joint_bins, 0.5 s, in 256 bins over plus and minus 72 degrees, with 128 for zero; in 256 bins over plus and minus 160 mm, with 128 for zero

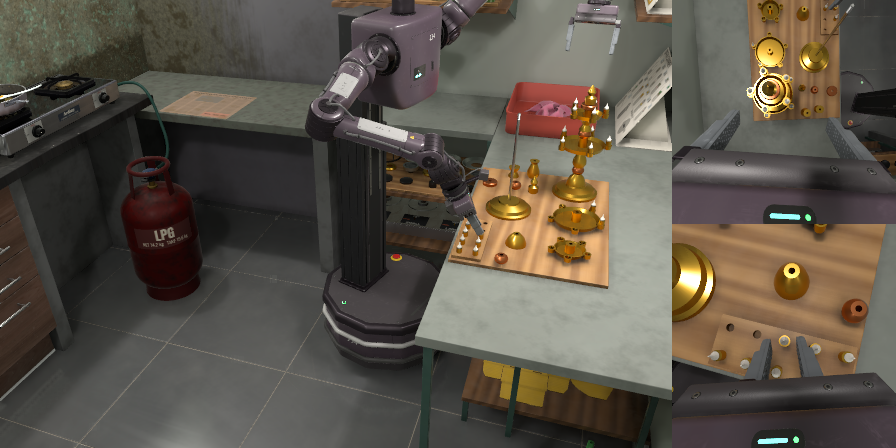R joints 38 75 -61 110 -43 -12 -105, 484 -278 840, 40 29 -87, 59 -81 0, 30. L joints 143 28 -135 71 -73 62 -130, 569 205 1236, 6 -35 -93, -99 -17 0, 110. Torso joints 736. Base. Camera 1108 -1688 1763, -54 67 -51, 79 61 -4

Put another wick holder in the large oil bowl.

126 124 126 123 131 127 124 1 128 128 128 128 128 128 128 255 128 128 128 128
